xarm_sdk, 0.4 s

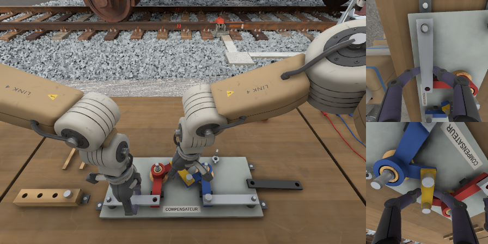R 384 5 35, 16 13 -98, -62 79 0, 20, tips 0 -18 145, 0 18 146. L 294 132 37, -1 -6 -100, 100 1 -1, 20, tips 0 18 145, 0 -18 146. Base. Head 0 45. Camera 102 1 540, 71 0 -71, 0 -100 0
right.set_servo_cartesian([384.4, 4.7, 35.1, 179.9, 12.0, -141.8])
right.set_gripper_position(132)
right.move_thumb(0.0, -17.9, 144.9)
right.move_index(0.0, 18.3, 145.6)
left.set_servo_cartesian([293.5, 132.0, 36.9, -179.1, 3.4, 90.9])
left.set_gripper_position(132)
left.move_thumb(0.0, 17.8, 145.0)
left.move_index(0.0, -18.4, 145.9)
base.move(0.0, 0.0, 0.0)
head.move(0.1, 44.9)

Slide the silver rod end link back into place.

right.set_servo_cartesian([384.2, 4.3, 40.5, 179.9, 12.0, -141.8])
right.set_gripper_position(177)
right.move_thumb(0.0, -22.5, 145.1)
right.move_index(0.0, 22.6, 146.0)
left.set_servo_cartesian([294.1, 136.6, 42.0, -179.1, 3.4, 89.4])
left.set_gripper_position(179)
left.move_thumb(0.0, 22.6, 145.4)
left.move_index(0.0, -23.1, 146.2)
base.move(0.0, -0.1, 0.0)
